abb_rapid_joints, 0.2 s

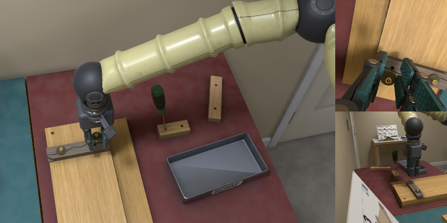R joints 111 18 56 90 -68 -65 -95, 794 15 110, 1 0 -100, 41 91 1, 24. Torso joints 661. Base. Camera 274 316 1099, 39 -41 -82, -64 -77 8
MoveAbsJ [111.2,18.2,56.4,90.1,-68.1,-64.5,-94.6], vmax, fine, tool0;
g_MoveTo 23.8;
Set_torso [661.0];
Set_base [0.0,0.0,0.0];

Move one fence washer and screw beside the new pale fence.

MoveAbsJ [112.5,21.3,55.7,94.8,-69.6,-64.1,-93.0], vmax, fine, tool0;
g_MoveTo 16.0;
Set_torso [662.1];
